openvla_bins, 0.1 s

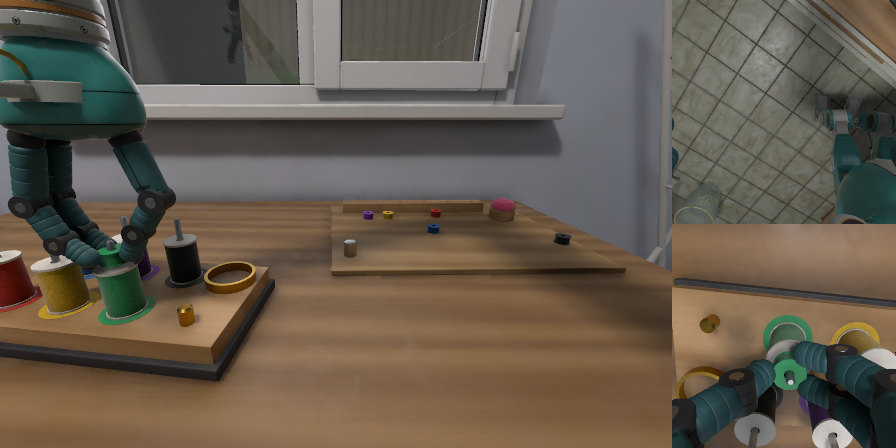R -187 17 250, -1 94 35, -100 0 -3, 11, tips 0 -14 146, 12 14 146, -12 15 146. L -467 -240 -171, 0 94 34, 83 -19 53, 126, tips 0 75 145, 12 -74 147, -12 -74 147. Base. Head -34 20. Camera 196, 0 -94 -34

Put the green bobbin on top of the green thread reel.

128 128 128 128 128 128 21 128 126 129 128 130 129 128 130 129 128 128 128 128 128 128 255 128 128 128 128 128 128 128 128 128 128 128 128 128 128
